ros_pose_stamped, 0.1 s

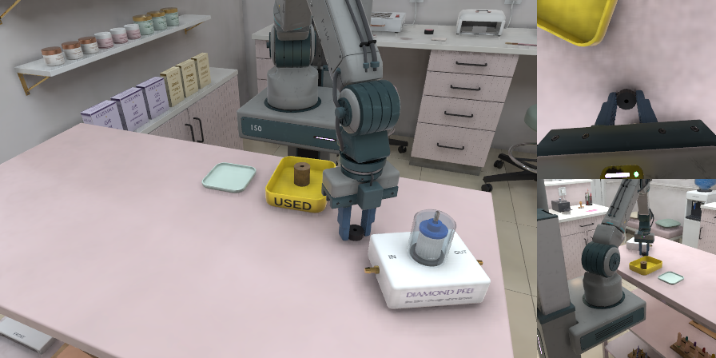R 522 288 17, -1 0 -100, -61 79 1, 29. Base. Camera 1031 366 445, -76 -36 -54, -40 92 -4
pose: {position: {x: 0.5220, y: 0.2884, z: 0.0168}, orientation: {x: 0.322, y: -0.947, z: -0.003, w: 0.002}}
gripper: {position: 0.0293}
base: {forward: 0.0000, left: 0.0000, turn_left: 0.000}

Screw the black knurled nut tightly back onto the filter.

pose: {position: {x: 0.5221, y: 0.2891, z: 0.0308}, orientation: {x: 0.390, y: -0.921, z: -0.002, w: 0.000}}
gripper: {position: 0.0000}
